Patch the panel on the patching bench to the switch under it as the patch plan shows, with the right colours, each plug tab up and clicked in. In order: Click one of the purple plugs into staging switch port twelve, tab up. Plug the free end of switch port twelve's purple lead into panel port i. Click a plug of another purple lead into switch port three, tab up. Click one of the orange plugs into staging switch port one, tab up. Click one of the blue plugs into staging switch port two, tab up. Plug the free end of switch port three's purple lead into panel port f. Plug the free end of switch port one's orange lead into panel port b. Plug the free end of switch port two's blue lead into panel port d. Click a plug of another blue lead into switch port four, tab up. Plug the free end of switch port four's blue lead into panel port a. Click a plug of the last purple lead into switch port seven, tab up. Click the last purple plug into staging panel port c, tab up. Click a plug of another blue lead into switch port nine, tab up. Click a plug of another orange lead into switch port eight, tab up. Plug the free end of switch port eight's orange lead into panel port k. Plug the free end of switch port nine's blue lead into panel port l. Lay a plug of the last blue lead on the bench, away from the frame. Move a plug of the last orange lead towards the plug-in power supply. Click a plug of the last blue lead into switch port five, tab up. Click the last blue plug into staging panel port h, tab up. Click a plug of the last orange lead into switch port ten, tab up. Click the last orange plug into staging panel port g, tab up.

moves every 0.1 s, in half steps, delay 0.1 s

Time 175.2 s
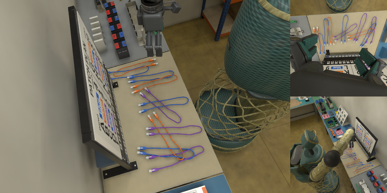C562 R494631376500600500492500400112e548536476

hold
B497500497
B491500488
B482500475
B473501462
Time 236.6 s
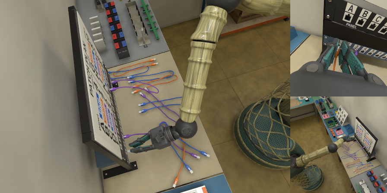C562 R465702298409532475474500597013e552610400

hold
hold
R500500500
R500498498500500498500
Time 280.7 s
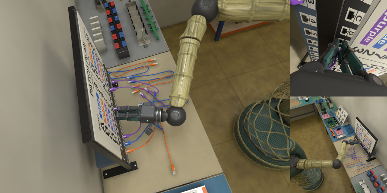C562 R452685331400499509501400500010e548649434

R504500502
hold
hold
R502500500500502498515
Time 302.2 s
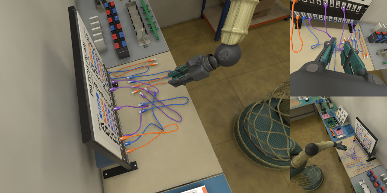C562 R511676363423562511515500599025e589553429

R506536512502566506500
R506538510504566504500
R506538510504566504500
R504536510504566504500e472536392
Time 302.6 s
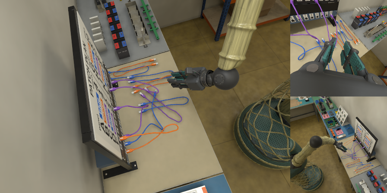C562 R511682366432559543554500584025e584557412

R502538512506566504500e474540398
R502540510506564502500
R500546510506564502500
R492558510506560502500
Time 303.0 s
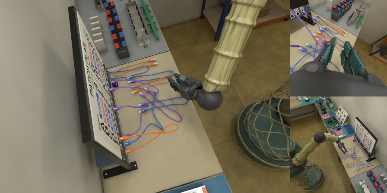C562 R512689369458555572587500550025e577566393

R488570506506556502500
R488576502506550502500
R488572502506546500500
R490554502504534500500
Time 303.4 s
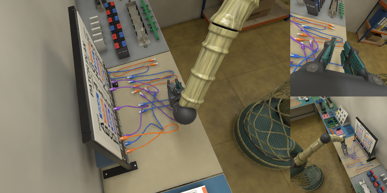C562 R509703370491552585600500510025e566585383

R494532502502520500500
R500514502502508500500
R502504500500504500500
R500502498
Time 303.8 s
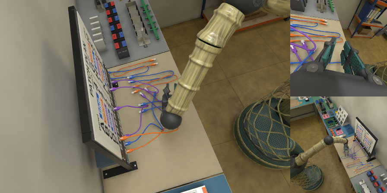C562 R508711371507550587600500492025e561596380

hold
hold
hold
R494502500
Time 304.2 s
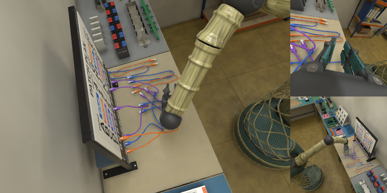C562 R508712371508550586600500491025e561596381

R484508502
R472518504500502502500
R462526504498504502500
R454526504498504500500
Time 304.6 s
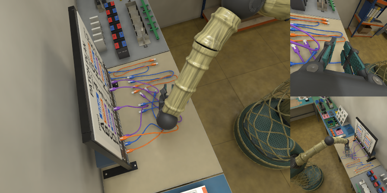C562 R502715371509551586599501490025e559601380

R452520506498504500500
R456512506
R458506506498502500500
R458504504498504500500
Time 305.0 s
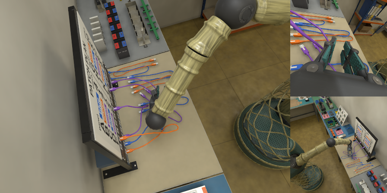C562 R493718372511551585599500487025e556608380

R462504504
R472504502500502502500
R484502500
R494500500
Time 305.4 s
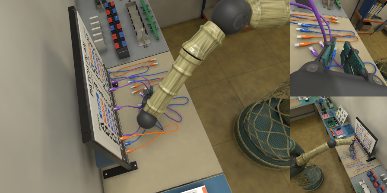C562 R486719373513552584599500484025e555614380

hold
hold
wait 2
R498504500500502498500
R498510500500504496500
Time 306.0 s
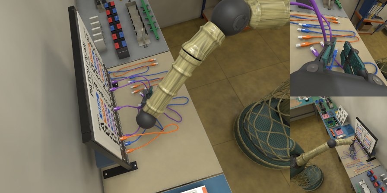C562 R486719373513552584599500485025e554615379

R498518502502506496500
R498520502502506496500
R500516500502504496500
R500508500
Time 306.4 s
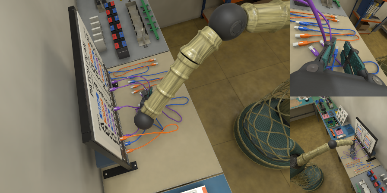C562 R485723374518551584598497481025e553621378

hold
hold
R500500500
hold
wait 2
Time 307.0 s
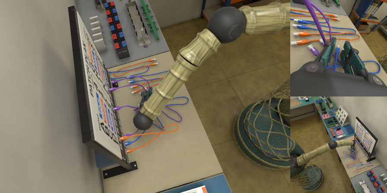C562 R485724374519551584598497480025e553622378

R502498500500500500475
hold
R500500500
hold
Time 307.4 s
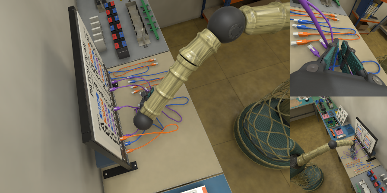C562 R485724374519551584598497480010e553621378

hold
hold
R508496498
R516490496
R530480492502496500500
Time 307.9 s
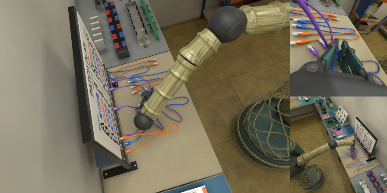C562 R486723373518550584598497480010e553621378

R544470486502492500500
R558454480502486500500
R566444476504480498500
R564436470506470496500
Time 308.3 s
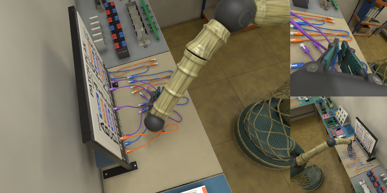C562 R498715370509549587600497491010e558605378

R556434466506464492500
R538434462506458486500
R520436458508452480500
R510438454510448476500
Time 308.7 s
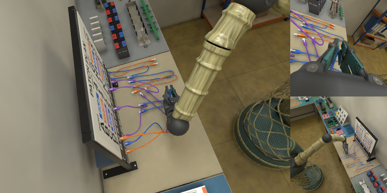C562 R506702363489545588598490518010e565591375

R508440454512446476500
R510440454514446478500
R510438454516446480500
R506442456520448482500
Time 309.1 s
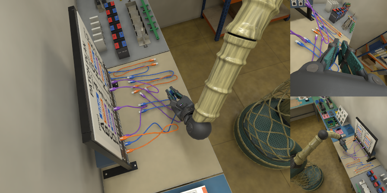C562 R508690353462541583580470552010e573579372

R500448458524448482500
R486460458530448478500
R474470458536450476500
R468478460544450478500
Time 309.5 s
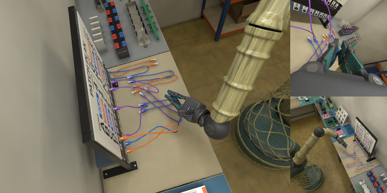C562 R505679343435533569545444569010e583568369

R464482460548450482500
R464484462550452486500
R464486464550454490500
R464486466550452494500
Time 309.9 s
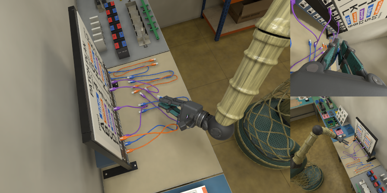C562 R498676336419521554517420557010e586567363

R464486468550452498500
R462492468550454502500
R454500468548456504500
R438518464542456504500
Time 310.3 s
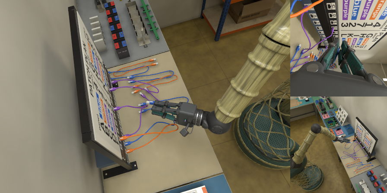C562 R489674328403505526501402522010e591568354

R424532462536460504500
R422540464526468502500
R428538466516478502500
R440530474508488502500
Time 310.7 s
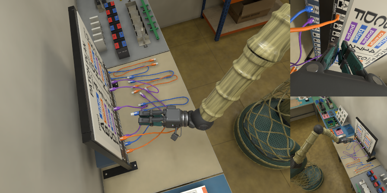C562 R474680321400500504500400502010e586576350

R450524480e476542490
R466516486e486528492
R478510494e490518496
R490504500
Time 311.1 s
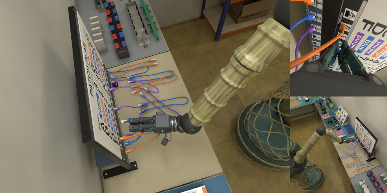C562 R465685317400499501501400499010e581585348

R496502500
hold
hold
hold
hold
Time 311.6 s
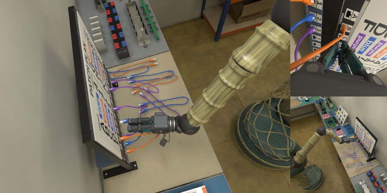C562 R464685317400499501501400500010e580586348

hold
R494500500
R488500500500500498500
R486500498
R488500496
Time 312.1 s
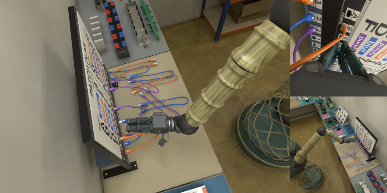C562 R462685316400500501500400500010e580587349

R490500496
R490500496
R490498498
R492498498
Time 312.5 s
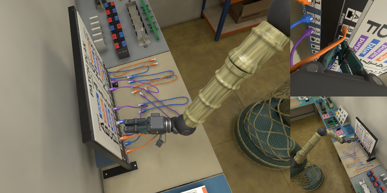C562 R460685316400500501500400500010e579588349

R494498498
hold
R496498502
R498498500
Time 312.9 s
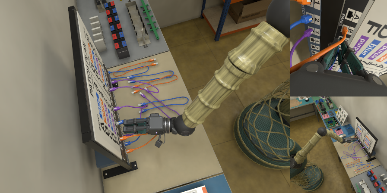C562 R459685316400500501500400500010e579588349

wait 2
R496498502
R498498500
R494498500
R490498498
R490498498
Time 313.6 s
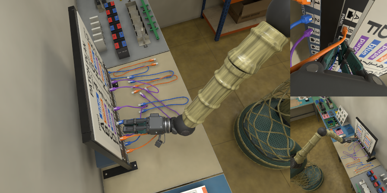C562 R459685316400501501499400500010e578588349

hold
hold
hold
hold
R484496496498498500500
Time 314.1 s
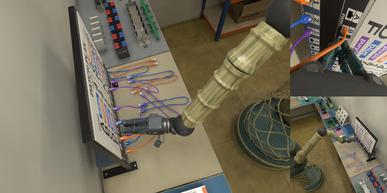C562 R459685315400500502500400500010e578589349

R476496494496498500500
R476500496502498502500
R480504496508498504500
R480502496
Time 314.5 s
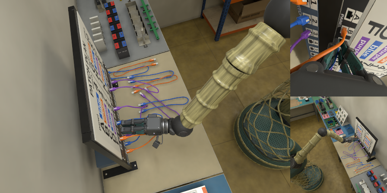C562 R457685315400500502500400500010e578590348

R480500498500496500500
R480498498494496498500
R478500498492496498500
R476500498496496500500
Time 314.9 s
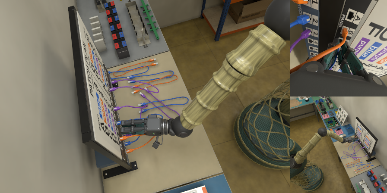C562 R457685315400500503500400499010e578590349

R474500498502496500500
hold
R476500498
R476500500
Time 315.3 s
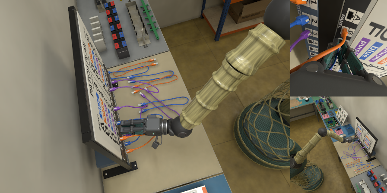C562 R456685315400500503499400500010e577590349

hold
hold
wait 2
R490500502
R500500504
